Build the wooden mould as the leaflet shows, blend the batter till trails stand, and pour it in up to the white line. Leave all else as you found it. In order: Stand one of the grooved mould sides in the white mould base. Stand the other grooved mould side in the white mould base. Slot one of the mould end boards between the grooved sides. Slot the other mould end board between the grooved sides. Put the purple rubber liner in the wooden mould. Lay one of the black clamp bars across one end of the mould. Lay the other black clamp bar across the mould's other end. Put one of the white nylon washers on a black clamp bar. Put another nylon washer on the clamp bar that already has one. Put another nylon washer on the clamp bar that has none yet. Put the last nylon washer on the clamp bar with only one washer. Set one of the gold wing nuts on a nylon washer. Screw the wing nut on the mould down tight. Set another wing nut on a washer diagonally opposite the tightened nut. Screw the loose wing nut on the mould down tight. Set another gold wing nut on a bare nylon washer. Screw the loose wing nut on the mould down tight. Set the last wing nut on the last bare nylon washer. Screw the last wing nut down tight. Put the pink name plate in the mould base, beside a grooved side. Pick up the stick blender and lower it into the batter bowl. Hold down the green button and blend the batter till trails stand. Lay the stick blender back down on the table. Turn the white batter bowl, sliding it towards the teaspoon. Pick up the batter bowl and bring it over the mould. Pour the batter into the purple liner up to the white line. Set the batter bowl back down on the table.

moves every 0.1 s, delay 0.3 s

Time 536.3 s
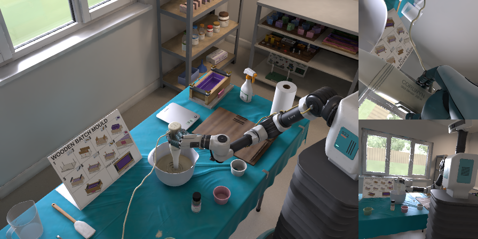C542 R494786543437500577423500437046t515514624i524575625m507576625r490543556l478542551e610793560

Rt500494500i500510500m500509500r500497503l500499503
Rt500496500i500507500m500506500r500498507l501497504
Rt500499500r500500505l500499504
Rr500500503l500500502
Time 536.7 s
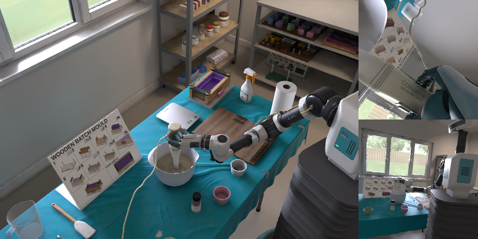C542 R494786543437500577423499437055t515510625i524579625m507581625r490543556l478542551e610793560

Rt500501500r500500502l500500502
Rr500500502
Rr500500502l501500502
Rr500500502
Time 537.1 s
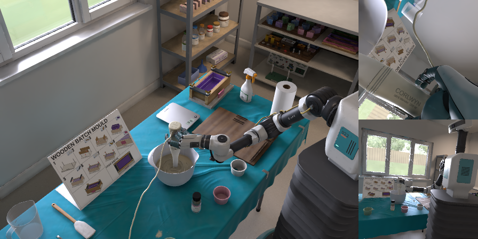C542 R494786543437500577423499437065t515506625i524586625m507587625r490541562l478540555e610793560

Rl501500502
Rl500500502
Rr500499501
Rl500500501
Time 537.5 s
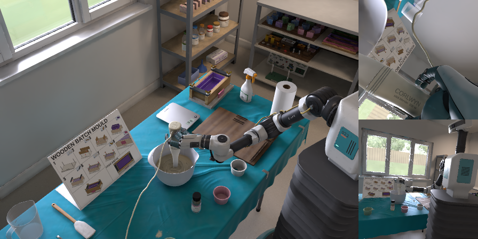C542 R494786543437500577423499437065t515507625i524586625m507587625r490541565l478540557e610793560

hold
hold
hold
hold
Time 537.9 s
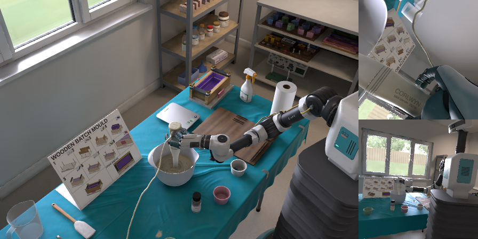C542 R494786543437500577423499437065t515507625i524586625m507587625r490540566l478540559e610793560

hold
hold
hold
hold
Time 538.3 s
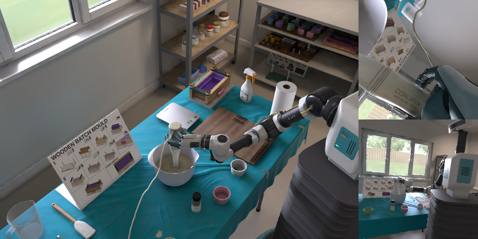C542 R494786543437500577423499437065t515507625i524586625m507587625r490540566l478540559e610793560

hold
hold
hold
hold
